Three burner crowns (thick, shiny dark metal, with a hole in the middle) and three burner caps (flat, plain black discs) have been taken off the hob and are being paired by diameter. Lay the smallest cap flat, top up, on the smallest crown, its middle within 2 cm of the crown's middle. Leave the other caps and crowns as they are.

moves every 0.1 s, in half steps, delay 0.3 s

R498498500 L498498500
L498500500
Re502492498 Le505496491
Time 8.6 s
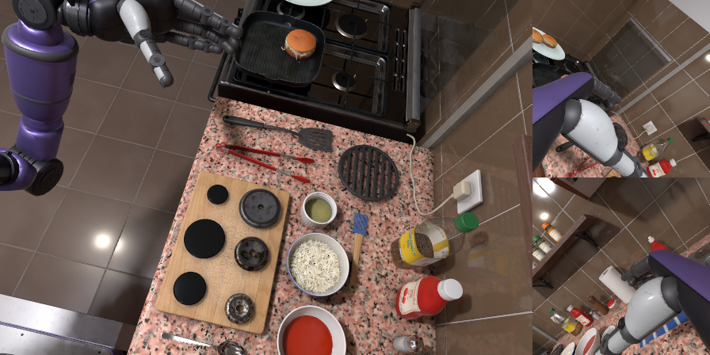C563 R495664167555519581583496445168t526482716i537682718m507683719r478684713l451681680e347744102 L485643389575511435436494424168t526518716i537318718m507317719r478316713l451319680e366739364

R496500500e494486499 Le502492486
R496500500e488482499 Le500488480
Re484478502 L496502502e495486476
Re482472502 Le495482472
Re480468500 Le494478468
Re478466503 Le494476468
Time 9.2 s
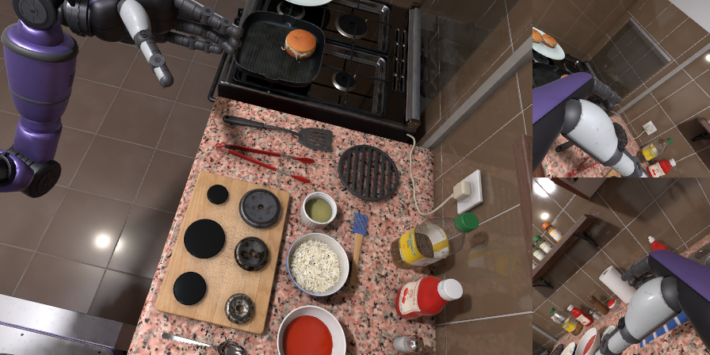C563 R495665167555519581583496445168t526482716i537682718m507683719r478684713l451681680e344742102 L485643389575511435435494424168t526518716i537318718m507317719r478316713l451319680e365738361

Re480464502 Le492474467
Re480462502 Le492472467
Re482462502 L496498500e494470466
Re484462502 Le496470468
Re488464503 Le497472472
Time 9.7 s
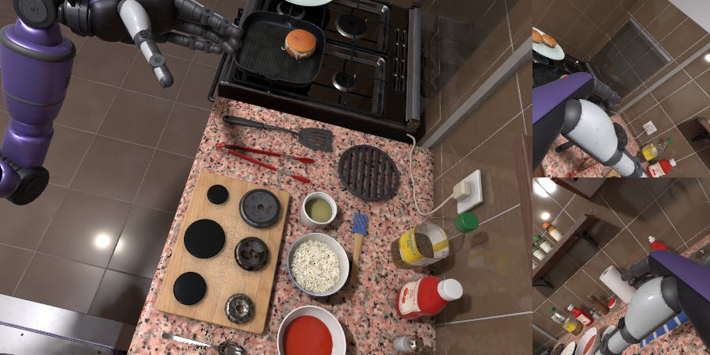C563 R495665167555519582583495445168t526482716i537682718m507683719r478684713l451681680e336734102 L485644389575511435435494424168t526518716i537318718m507317719r478316713l451319680e361732353

R498498500e492466503 Le497474476
Re496470502 Le500476480
R496496500e502476502 L498496500e504480483
Re506480501 Le507484487
hold
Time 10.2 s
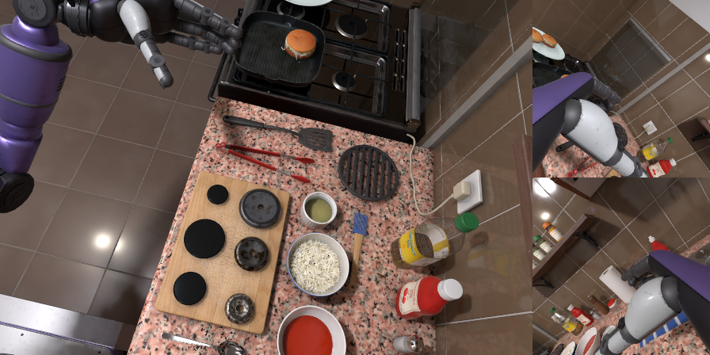C563 R495665167555519582583495445168t526482716i537682718m507683719r478684713l451681680e328724102 L485644389575511435435494424168t526518716i537318718m507317719r478316713l451319680e357725345

hold
R498498500
hold
hold
hold
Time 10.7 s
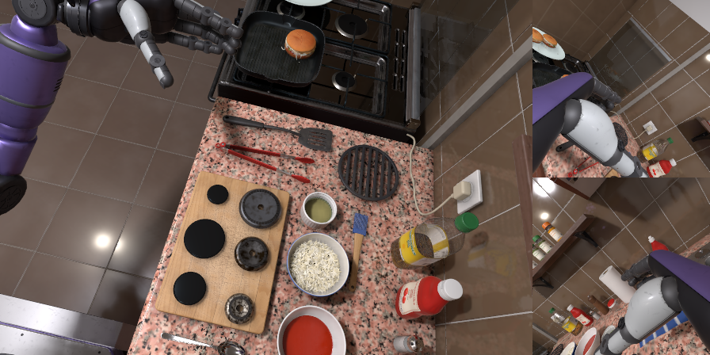C563 R495665167555519581583496445168t526482716i537682718m507683719r478684713l451681680e325721103 L485644389575511435435494424168t526518716i537318718m507317719r478316713l451319680e355721342

hold
Li499500500m500509500r500502500
Li495500500m500550492r500531501l501510505
Li492500499m502592456r501583481l505554510
Li491500499m503589426r504607430l512603480
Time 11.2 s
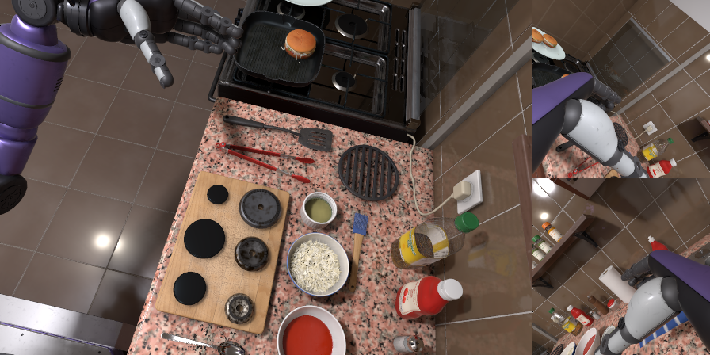C563 R495664167555519581583496445168t526482716i537682718m507683719r478684713l451681680e325721103 L485644389575511435436494424168t526518716i537318718m507317719r478316713l451319680e355721342

Lm502551424r504574411l511599430
Lm502516456r503528428l505553423
Ll501508451
Lm501501495l501499486
Lr500500496l501500496
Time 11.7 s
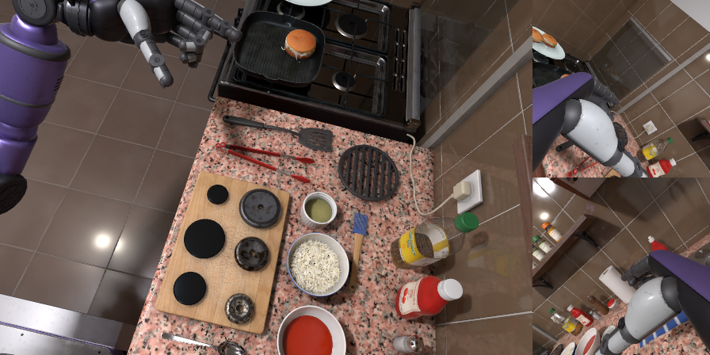C563 R495664167555519581583496445168t526482716i537682718m507683719r478684713l451681680e325721103 L485644389575511435435494424123t526519716i527318717m509421648r481428648l461424660e355721343

Lm500500498l501500497
Ll501500497
Ll501500497
Ll501500497
L498504496502500500500t500493501i500514502l501499497
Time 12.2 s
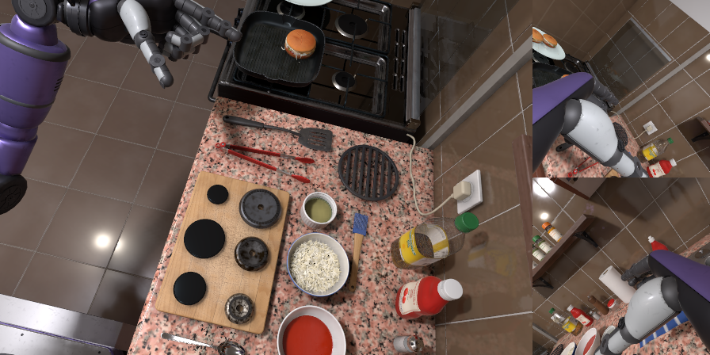C563 R495664167555519581583496445168t526482716i537682718m507683719r478684713l451681680e325721103 L485644389575511435436494424122t526519716i526318717m511424630r482430616l462433609e355721342

L498516486504500504500t500488501i500519502
L501530474507502507500t500488501i500516501
L504542461514504513500t500487500i500512500
L503548455518504516500t500487500i500512500
L503546453520504518500t500487500i500513500
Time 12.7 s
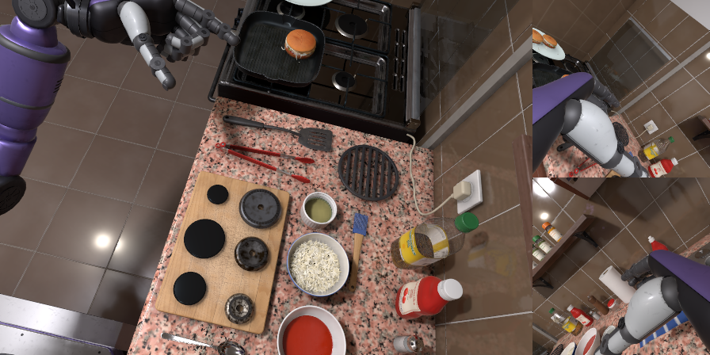C563 R495664167555519581583496445168t526482716i537682718m507683719r478684713l451681680e325721103 L485645388575513435435494424108t527512717i526331719m511424630r482430615l463432605e354722342

L503542453520504520500t500487500i500512500e493494511
L503540455520506520500t500488500i500512500e500492520
L503536455522508520500t500488500i500512500
L503536457522506520500t500489500i500512500
L501532458520506520500t500489500i500512497
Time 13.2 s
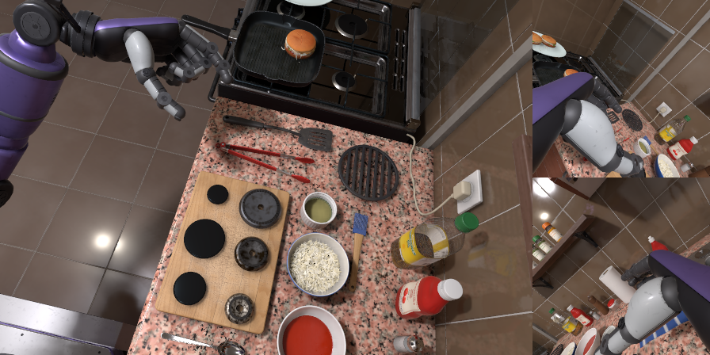C563 R495664167555519581583496445168t526482716i537682718m507683719r478684713l451681680e325721103 L486659376570535437434497425078t527492718i526351719m511424630r482430615l463432605e347722341

L501532456520508520500t500490500i500512490
L503532455522508520500t500490500
L505532455522508520500t500490495i500504491
L505534455520508520500t500490489i501504491
L503534453520506520500t501491484
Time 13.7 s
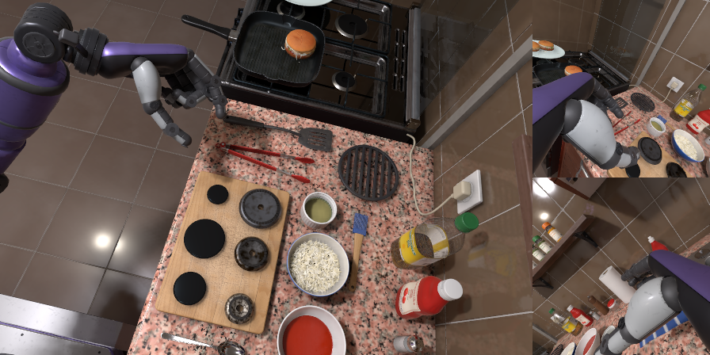C563 R495664167555519581583496445168t526482716i537682718m507683719r478684713l451681680e325721103 L487672364558559444431499427050t527474718i527372715m511424630r482430615l463432605e344720348

L504538451520506520500t501494498i500503501m500500499r500500499l500500498
L506540447520508520500t500502504i500500499r501500500l500500499
L510546446520508520500t500499498i500500499r500500501
L512554448518508518500t499495494i500503498m500500499r500500499
L513556454514508514500t500487491i501509498m500500495r500499495l501499496
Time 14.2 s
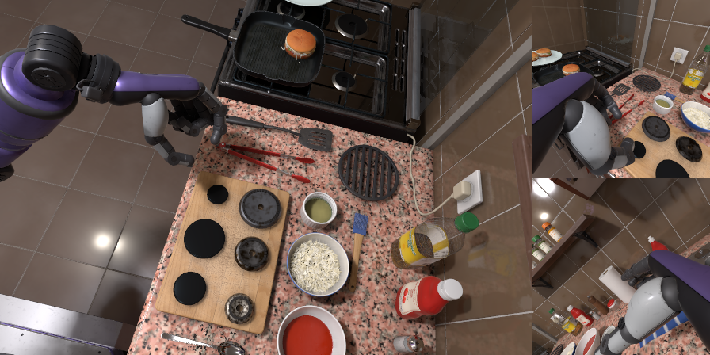C563 R495664167555519581583496444168t526482716i537682718m507683719r478684713l451681680e325721103 L488683352543579457429501430032t528459704i528379703m511424630r482430615l463432605e347716357

L512552466507506509500t500500497i500501500m500500501r500499500l501500500
L510544481502504504500t500499499i500503499m500500499r500500499l501500499
L509536491t501497499i501504498m500500495r499499496l500499496
L506522497t500503499i499496500m500500502r500500502l500500502
L502510500i499494501m500500504
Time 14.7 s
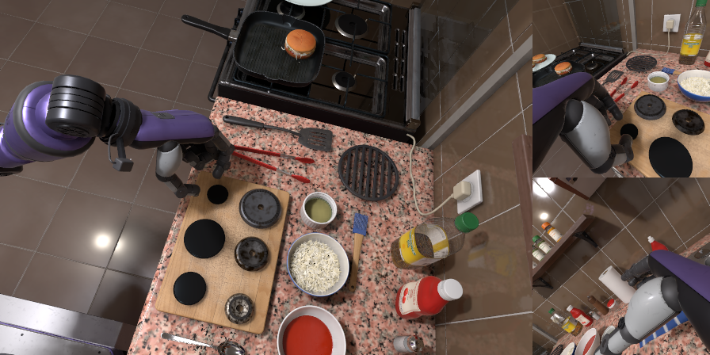C563 R495664167555519581583496444168t526482716i537682718m507683719r478684713l451681680e325721103 L491699340528591470426501433021t527451701i528384702m511424626r483429612l463431601e354714361

Lm500500504r500500504l500500503
Lm500500502r500500501l500500501
Lt500500499
L496498500500500500500t500500498
Lt500500499l501500500
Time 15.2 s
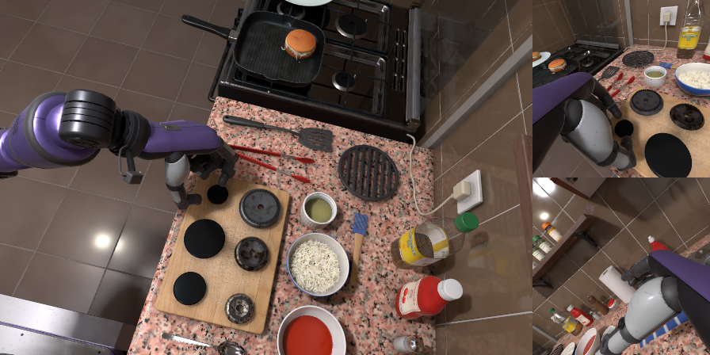C563 R495664167555519581583496445168t526482716i537682718m507683719r478684713l451681680e325721103 L493705338527591469425500434030t527458701i528379702m511424629r483429615l463432604e351715360

L500500502
L502504504t500500501
L505506505
L505508505
L503506506
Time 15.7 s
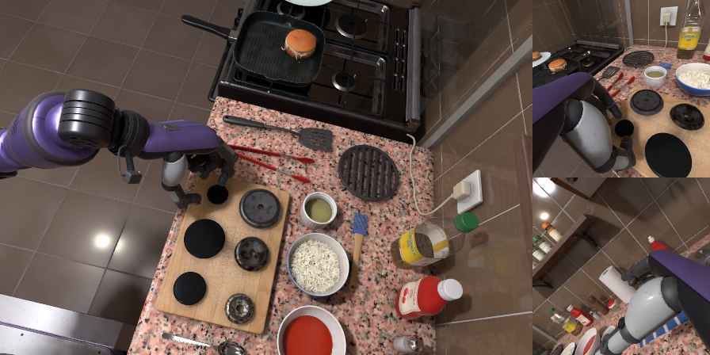C563 R495664167555519581583496445168t526482716i537682718m507683719r478684713l451681680e325721103 L493705338528591469425500434030t528457699i528378702m511424630r483429615l463432604e351715360

L502506504
L502506504
L502508504
L502506504
L502506504
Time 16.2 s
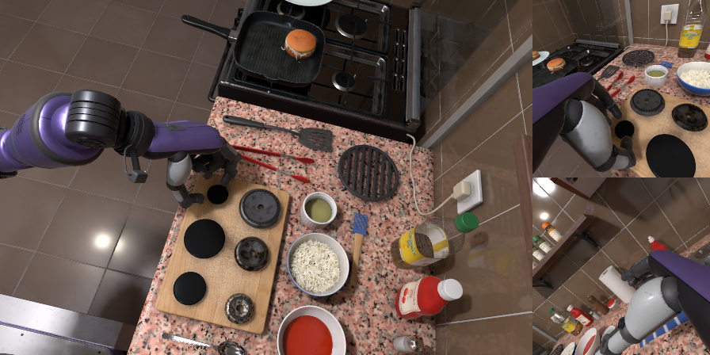C563 R495664167555519581583496445168t526482716i537682718m507683719r478684713l451681680e325721103 L494707339527591469425500434030t528457700i528378702m511424630r483429615l463432604e351715360

L503506506
L502508504
L502508504
L502508504
L500508502
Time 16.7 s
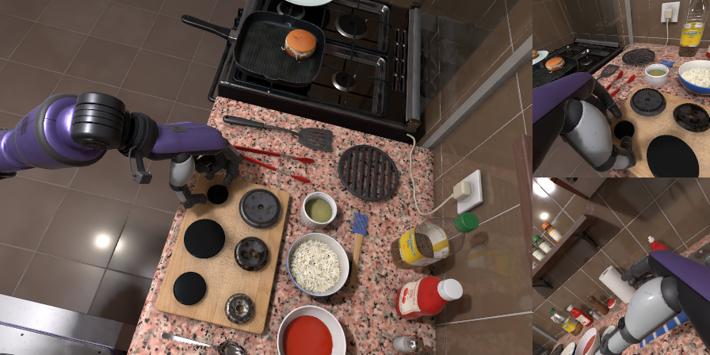C563 R495664167555519581583496445168t526482716i537682718m507683719r478684713l451681680e325721103 L496709340527591469425500434030t528457700i528378702m511424630r483429615l463432604e351715359

L498508502
L498506502
L498506502
L498508500
L498508500
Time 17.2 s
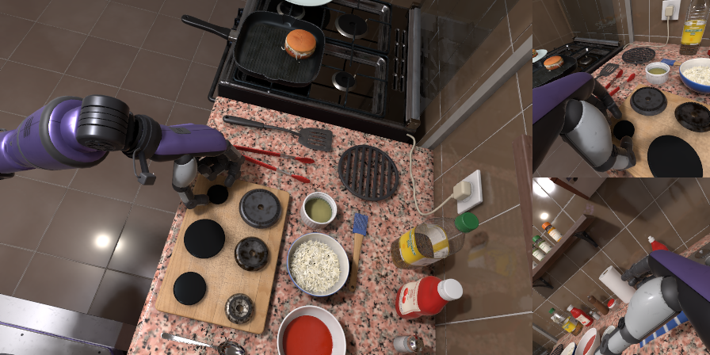C563 R495664167555519581583496445168t526482716i537682718m507683719r478684713l451681680e325721103 L497712341527591469425500434030t528457700i528378702m511424630r483429615l463432604e349716359

L496506502
L496506502
L498506500
L498498500
hold
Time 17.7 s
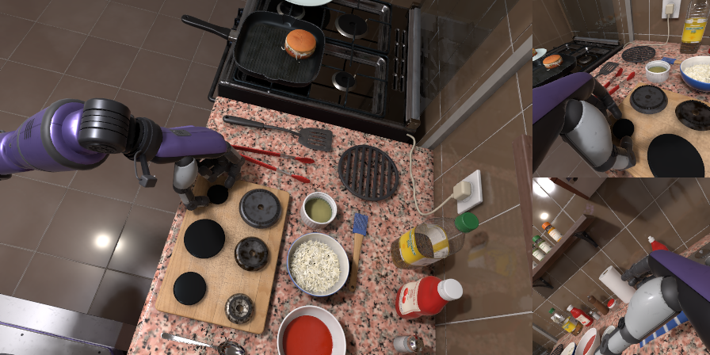C563 R495664167555519581583496445168t526482716i537682718m507683719r478684713l451681680e325721103 L497714341527591469425500434030t528457700i528378702m511424630r483429615l463432604e348716358

hold
hold
hold
R498498500
Lt500499498i501503495
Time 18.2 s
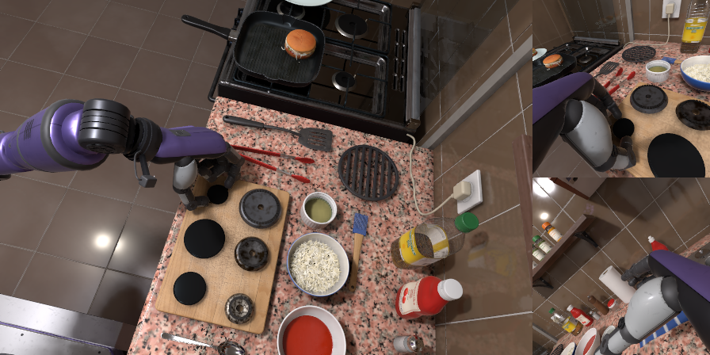C563 R495664167555519581583496445168t526482716i537682718m507683719r478684713l451681680e325721103 L497714341527591469425500434030t528457700i528378702m511424630r483429615l463432604e348716358

Lt501495496i501505496
Li501505497
Li501504499
Li501506499
Li501506500
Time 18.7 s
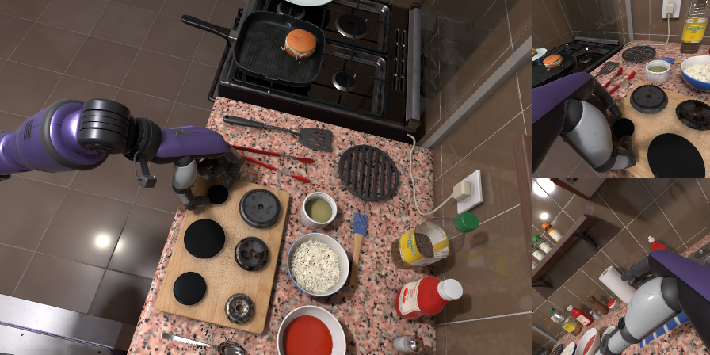C563 R495664167555519581583496445168t526482716i537682718m507683719r478684713l451681680e325721103 L497714341528591469425500434027t528456698i529381698m511424630r483429615l463432604e348716358

Lt500501502i500502499m500500499
Lt500495501i501505498m500500495r500500496l500499497
Lt500490499i501508496m500501494r500500495l501499495
Lt500488497i501509496m500501494r500500495
Lt501487495i502513496m500500494r500500495l501499496
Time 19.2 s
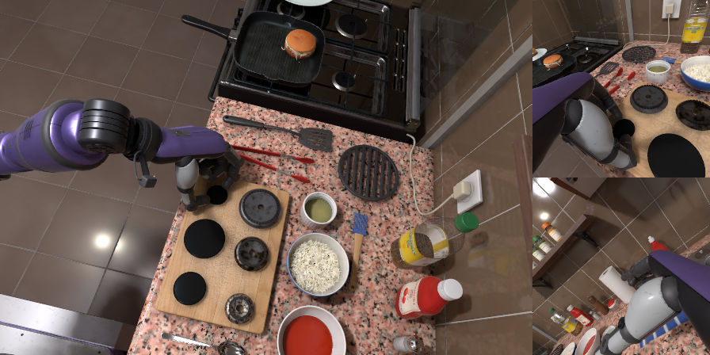C563 R495664167555519581583496445168t526482716i537682718m507683719r478684713l451681680e325721103 L497714341528591469425500434024t529455697i529385699m511424630r483429615l463432604e348716358

L498494500t502485494m500500494r500499495l501499496
L498488500m500500494r499499495l501499496
L498480502m500500495r499499495l500499496
L498476502t501487496m500500495r499499495l500499496
L498472500m500499495r500499495l500499496
